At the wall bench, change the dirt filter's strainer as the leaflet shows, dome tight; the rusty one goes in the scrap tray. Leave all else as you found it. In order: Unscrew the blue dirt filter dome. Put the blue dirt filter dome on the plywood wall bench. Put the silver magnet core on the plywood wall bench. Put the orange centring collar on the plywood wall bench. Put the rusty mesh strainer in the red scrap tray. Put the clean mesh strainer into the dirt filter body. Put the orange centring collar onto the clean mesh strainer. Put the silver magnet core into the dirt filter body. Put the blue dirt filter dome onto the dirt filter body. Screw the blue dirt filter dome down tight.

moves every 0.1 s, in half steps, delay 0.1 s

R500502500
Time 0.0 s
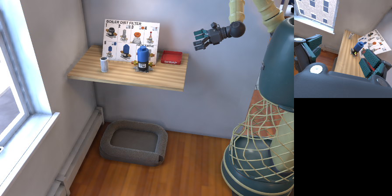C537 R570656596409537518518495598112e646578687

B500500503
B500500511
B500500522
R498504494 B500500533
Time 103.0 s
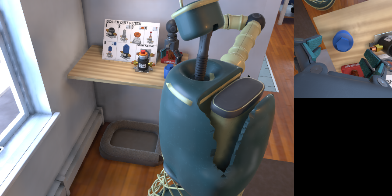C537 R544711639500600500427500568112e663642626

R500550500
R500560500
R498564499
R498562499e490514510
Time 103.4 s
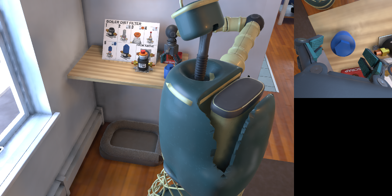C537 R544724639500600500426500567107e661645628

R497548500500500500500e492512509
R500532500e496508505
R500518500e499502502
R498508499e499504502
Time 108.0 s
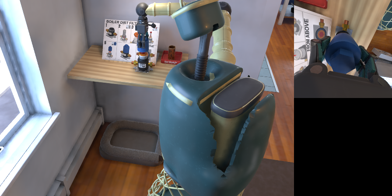C537 R499698667501600501473501404078e615632642

R498556490515502497500
R497538488518500497500
R498522490512500497500
R500514497
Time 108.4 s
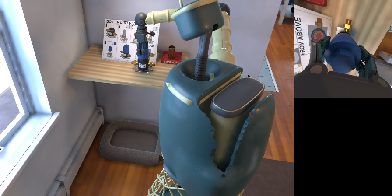C537 R498707666503599512472512405078e614632642

R502508504
R504504508
R502502507496500502500
R501502508490500502500
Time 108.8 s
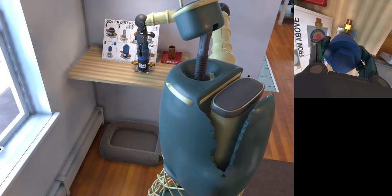C537 R499709667502600509472509404078e614633643

R501504506490500502500
R501506506490500502500
R500508503492500504500
R498508499495500503500
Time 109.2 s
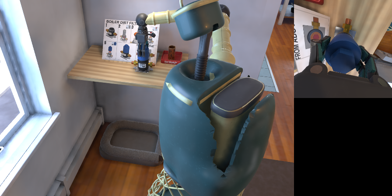C537 R499710668501600501472502404078e615636643

hold
hold
R500504497498542499500
R498504499497584500500
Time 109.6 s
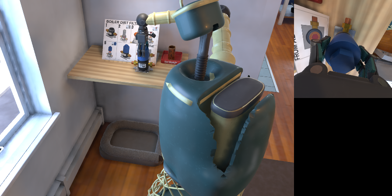C537 R499710668500600501452501412078e615635643

R498504499497600500500e496494499
R498504499497602500500
R498504499499602502500
R498504499499602502500
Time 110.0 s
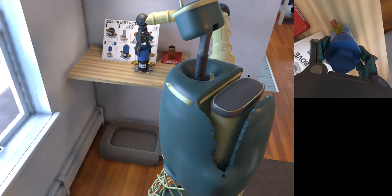C537 R499710668501600501405501469078e614633643

R498504499499602502500
R498504499499602502500
R497504500500604503500
R497504500500606503500
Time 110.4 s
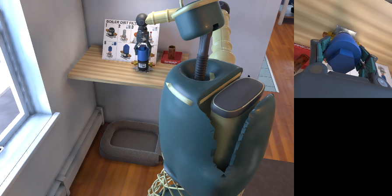C537 R499711668501600500406501535078e612629641

R497504500500608503500
R497504500502606501500
R497504500502606501500
R497504500502608501500
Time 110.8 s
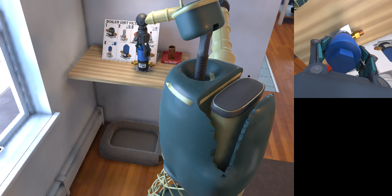C537 R499711668501600499460501592078e611624640

R499504502503608500500
R499504502503608500500
R497504503503606500500
R497502503503606500500
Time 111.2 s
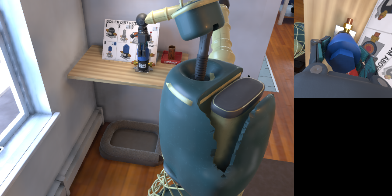C537 R499711668500600499538501592078e609618637

R499502502503606500500
R499502502504608498500e486470486
R499502502504608498500
R499502502504606498500
